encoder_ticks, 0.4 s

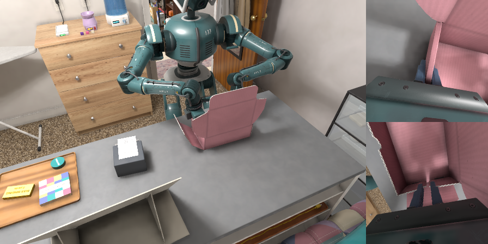R joints 80 31 -76 86 87 -91 -41, 509 -109 74, -1 16 -99, 100 9 1, 19. L joints 75 36 -88 113 46 -85 84, 490 117 26, 51 5 -86, 9 -100 0, 9. Torso joints 360. Base. Camera 1260 -352 805, -73 17 -66, 25 97 -3
2956,2398,1179,3030,3033,1017,1582,19,2900,2457,1044,3338,2566,1081,3008,9,360,0,0,2048

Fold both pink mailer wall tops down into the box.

2946,2393,1171,3017,3032,1020,1574,19,2876,2449,1026,3311,2547,1110,3004,7,357,0,0,2048
